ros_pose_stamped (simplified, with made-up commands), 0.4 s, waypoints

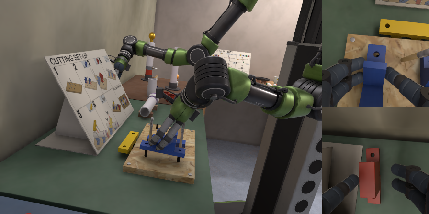R 640 -378 868, 36 12 -92, -15 -97 -18, 45, tips 0 -32 145, 12 30 146, -12 30 146. L 525 167 857, 45 -16 -88, -36 -93 -1, 24, tips 0 20 145, 12 -21 146, -12 -21 147. Base. Camera 675 716 1135, -25 -92 -31, -97 22 11
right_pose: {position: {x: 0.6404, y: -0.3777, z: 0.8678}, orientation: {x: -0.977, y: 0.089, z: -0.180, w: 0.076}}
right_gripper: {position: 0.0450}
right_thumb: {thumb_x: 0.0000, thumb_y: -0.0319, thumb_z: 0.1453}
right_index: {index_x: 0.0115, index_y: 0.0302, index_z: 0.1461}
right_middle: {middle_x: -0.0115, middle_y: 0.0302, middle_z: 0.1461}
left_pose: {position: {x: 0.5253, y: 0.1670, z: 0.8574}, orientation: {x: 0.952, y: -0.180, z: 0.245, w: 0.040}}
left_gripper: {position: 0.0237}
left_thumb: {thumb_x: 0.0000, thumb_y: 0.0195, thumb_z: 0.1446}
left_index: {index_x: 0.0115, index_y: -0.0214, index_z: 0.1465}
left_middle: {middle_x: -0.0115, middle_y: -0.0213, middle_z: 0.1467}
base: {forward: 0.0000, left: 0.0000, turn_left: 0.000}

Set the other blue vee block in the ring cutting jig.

right_pose: {position: {x: 0.6405, y: -0.3775, z: 0.8678}, orientation: {x: -0.977, y: 0.089, z: -0.180, w: 0.077}}
right_gripper: {position: 0.0454}
right_thumb: {thumb_x: 0.0000, thumb_y: -0.0316, thumb_z: 0.1449}
right_index: {index_x: 0.0115, index_y: 0.0297, index_z: 0.1463}
right_middle: {middle_x: -0.0115, middle_y: 0.0297, middle_z: 0.1463}
left_pose: {position: {x: 0.5230, y: 0.1636, z: 0.8530}, orientation: {x: 0.951, y: -0.181, z: 0.246, w: 0.042}}
left_gripper: {position: 0.0089}
left_thumb: {thumb_x: 0.0000, thumb_y: 0.0049, thumb_z: 0.1390}
left_index: {index_x: 0.0115, index_y: -0.0090, index_z: 0.1426}
left_middle: {middle_x: -0.0115, middle_y: -0.0078, middle_z: 0.1422}
base: {forward: 0.0000, left: 0.0001, turn_left: 0.000}
